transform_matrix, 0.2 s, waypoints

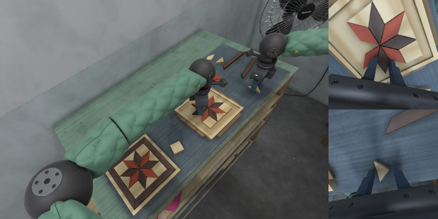R 545 -589 39, 0 0 -100, -2 -100 0, 45. L 651 -314 52, -1 0 -100, -67 75 1, 28. Camera 381 62 668, 50 -35 -79, -70 -70 -13
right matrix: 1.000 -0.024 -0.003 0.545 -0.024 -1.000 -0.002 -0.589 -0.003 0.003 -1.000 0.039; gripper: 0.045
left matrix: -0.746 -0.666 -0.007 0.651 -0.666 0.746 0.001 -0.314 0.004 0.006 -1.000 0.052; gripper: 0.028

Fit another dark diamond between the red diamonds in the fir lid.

right matrix: 1.000 -0.025 0.005 0.545 -0.025 -1.000 0.003 -0.589 0.005 -0.003 -1.000 0.040; gripper: 0.019
left matrix: -0.746 -0.666 -0.008 0.652 -0.666 0.746 0.002 -0.314 0.004 0.006 -1.000 0.053; gripper: 0.038
